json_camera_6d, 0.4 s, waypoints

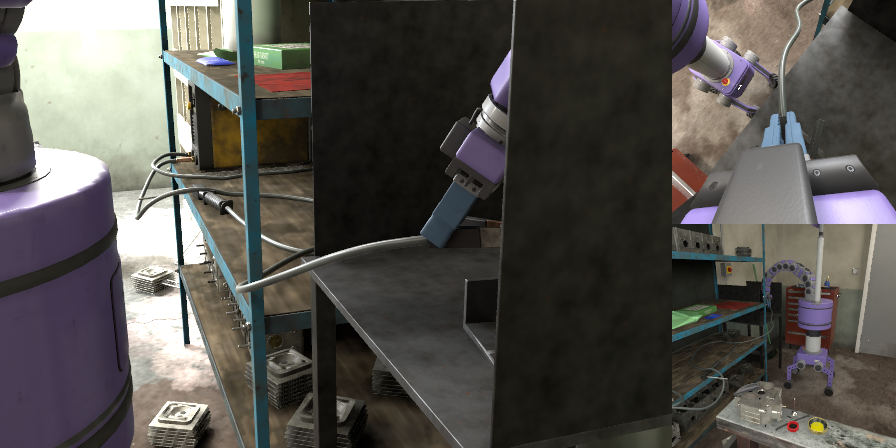R 112 6 805, -45 76 47, 41 -29 86, 10. Base. Camera 470, -1 -96 -28
{"arm": {"position": [0.112, 0.006, 0.805], "rotation": [-0.790, -0.584, 0.185, 0.415, -0.287, 0.864], "gripper": 0.010}, "base": [0.000, 0.000, 0.000]}

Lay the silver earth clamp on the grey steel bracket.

{"arm": {"position": [0.134, 0.048, 0.754], "rotation": [-0.784, -0.619, -0.046, 0.174, -0.291, 0.941], "gripper": 0.000}, "base": [0.000, 0.000, 0.000]}
